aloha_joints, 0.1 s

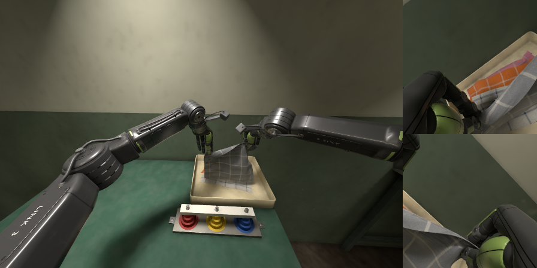R joints 118 41 -109 94 -110 56 -126, 618 -176 1008, 23 -2 -97, 96 14 22, 0, tips 16 46 123, 23 52 126, 8 51 125, -12 47 122, -27 49 109. L joints 96 11 -76 63 73 -78 47, 616 -14 982, -14 -15 -98, -98 16 11, 0, tips 15 -41 125, 22 -51 126, 8 -51 126, -12 -47 122, -27 -49 110. Torso joints 309. Base. Camera 115 3 1310, 90 4 -44, 4 -100 0
[1.671, 0.192, -1.325, 1.104, 1.279, -1.353, 0.814, 0.00, 0.015, -0.041, 0.125, 0.022, -0.051, 0.126, 0.008, -0.051, 0.126, -0.012, -0.047, 0.122, -0.027, -0.049, 0.110, 2.056, 0.708, -1.907, 1.642, -1.925, 0.972, -2.191, 0.00, 0.016, 0.046, 0.123, 0.023, 0.052, 0.126, 0.008, 0.051, 0.125, -0.012, 0.047, 0.122, -0.027, 0.049, 0.109, 0.309, 0.000, 0.000, 0.000]

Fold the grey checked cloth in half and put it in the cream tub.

[1.689, 0.169, -1.313, 1.036, 1.272, -1.331, 0.766, 0.00, 0.020, -0.081, 0.100, 0.018, -0.025, 0.113, 0.005, -0.038, 0.119, -0.012, -0.048, 0.122, -0.027, -0.049, 0.110, 2.062, 0.676, -1.904, 1.595, -1.955, 0.969, -2.202, 0.00, 0.020, 0.082, 0.101, 0.018, 0.027, 0.114, 0.005, 0.039, 0.119, -0.013, 0.047, 0.122, -0.027, 0.049, 0.109, 0.309, 0.000, 0.000, 0.000]
